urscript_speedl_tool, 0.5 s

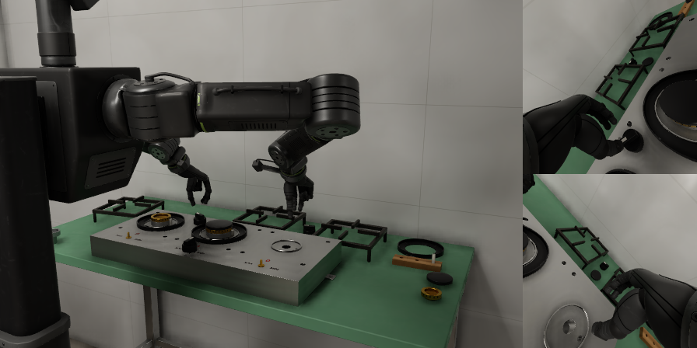R 80 368 1185, 0 100 0, 34 0 94, 47, tips 13 9 105, 20 69 105, 5 69 105, -8 34 55, -18 33 50. L -187 393 1365, 0 100 0, -75 0 -66, 24, tips 12 -21 105, 20 -58 106, 5 -58 105, -8 -34 56, -18 -33 50. Base. Camera 521, 0 22 97, 100 1 0

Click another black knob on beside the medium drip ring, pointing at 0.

speedl(in_tool([0.000, 0.000, 0.000, 0.00, 0.00, 0.00]), a=5) # right
rq_move(104) # right
set_thumb([0.000, 0.000, 0.000]) # right
set_index([0.000, 0.000, 0.000]) # right
set_middle([0.000, 0.000, 0.000]) # right
set_ring([0.000, 0.000, 0.000]) # right
set_little([0.000, 0.000, 0.000]) # right
speedl(in_tool([0.000, 0.001, 0.061, 0.00, 0.00, 0.00]), a=5) # left
rq_move(201) # left
set_thumb([0.000, -0.010, 0.000]) # left
set_index([0.001, 0.011, 0.000]) # left
set_middle([-0.001, 0.007, 0.001]) # left
set_ring([0.000, 0.000, 0.000]) # left
set_little([0.000, 0.000, 0.000]) # left
set_base([0.000, 0.000, 0.000])
